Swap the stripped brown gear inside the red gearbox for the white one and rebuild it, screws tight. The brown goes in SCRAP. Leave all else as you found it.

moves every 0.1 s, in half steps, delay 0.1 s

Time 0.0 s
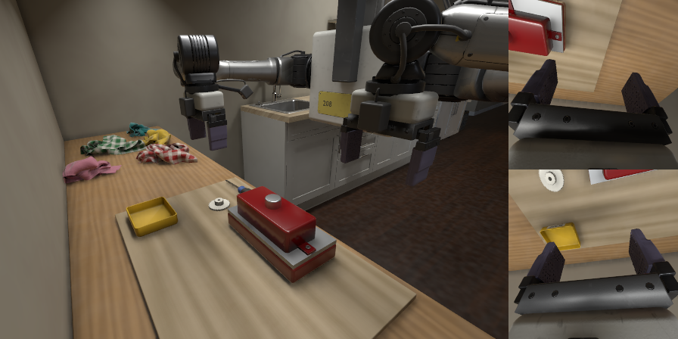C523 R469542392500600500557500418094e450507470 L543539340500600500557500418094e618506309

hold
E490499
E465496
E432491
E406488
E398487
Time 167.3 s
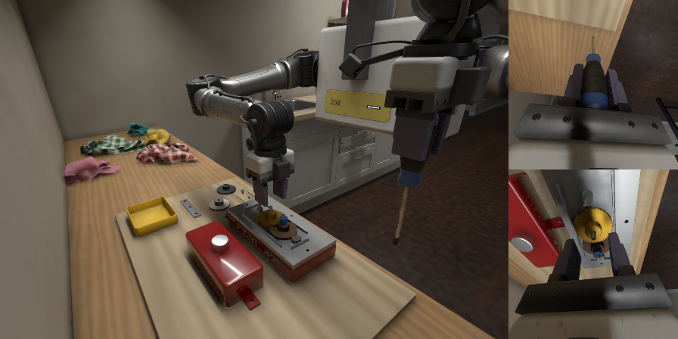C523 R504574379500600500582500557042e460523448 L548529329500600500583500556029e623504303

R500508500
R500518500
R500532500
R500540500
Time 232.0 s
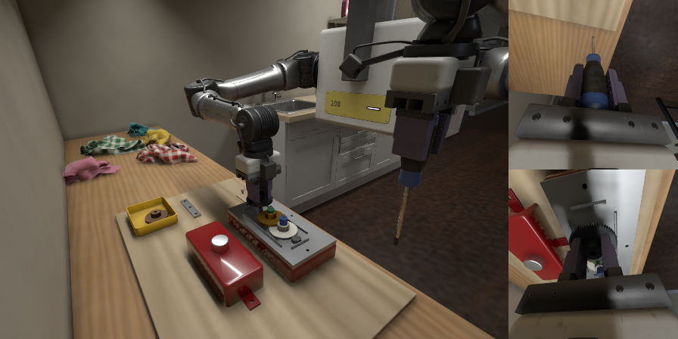C523 R498578389500600499582500557023e456527459 L548529329500600500583500556029e623504303

R499522502
R499524502
R500518500
R497514501502502501513
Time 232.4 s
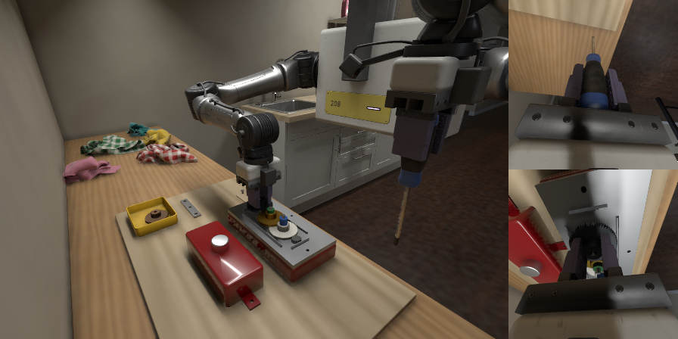C523 R498582389500600500582500557023e457529459 L548529329500600500583500556029e623504303

hold
R497502501500500500500
hold
hold
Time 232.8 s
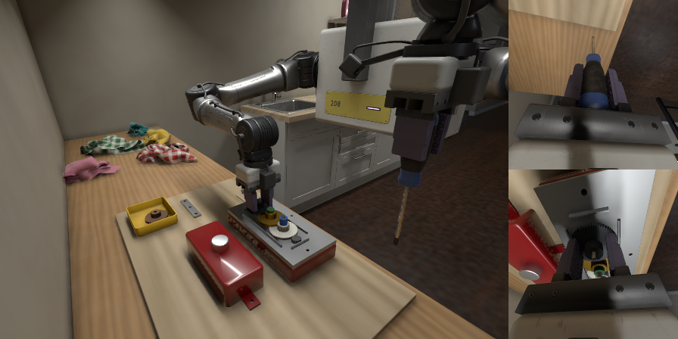C523 R497583389500600500583500556036e457530460 L548529329500600500583500556029e623504303

R503500499
hold
R500492500
R500482500
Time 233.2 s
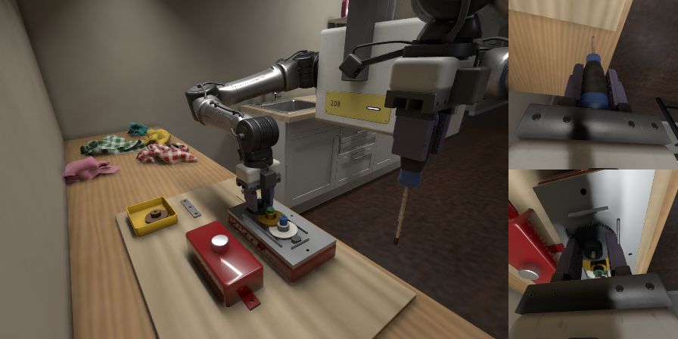C523 R497583389500600500583500557036e457529459 L548529329500600500583500556029e623505303

R500470500
R500464500
R495466502
R490474506500500500504
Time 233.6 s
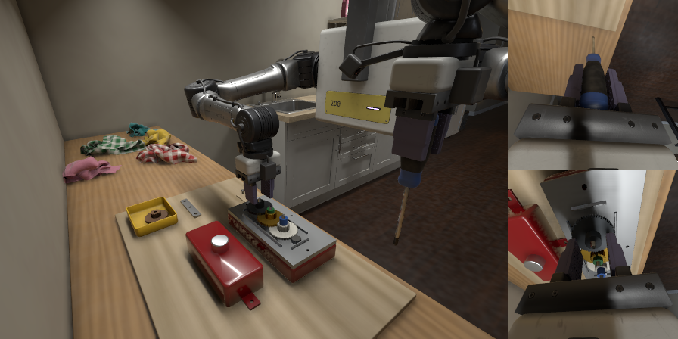C523 R497576389500600500583500556036e456526460 L548529329500600500583500556029e623504303

R475484516
R457494524
R434508537e483488555
R420520545e483494568
